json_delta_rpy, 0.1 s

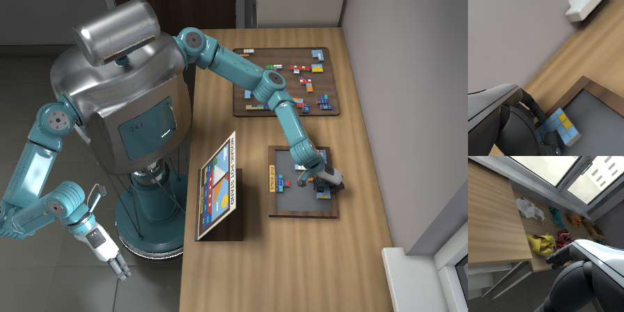R 474 -330 230, 0 0 -100, 100 0 0, 96, tips 15 -12 123, 21 106 124, 4 106 125. L 633 366 18, -2 -1 -100, -71 -70 2, 9, tips 18 -30 107, 18 -63 108, 7 -45 62. Base. Camera 1015 -354 1299, -45 36 -82, 65 76 -2

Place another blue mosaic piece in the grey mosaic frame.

{"left": {"position": {"x": 0.2, "y": 0.1, "z": -0.5}, "grip": 0.00, "thumb": {"thumb_x": 0.4, "thumb_y": 3.0, "thumb_z": 1.5}, "index": {"index_x": -0.2, "index_y": -3.0, "index_z": 1.7}}}
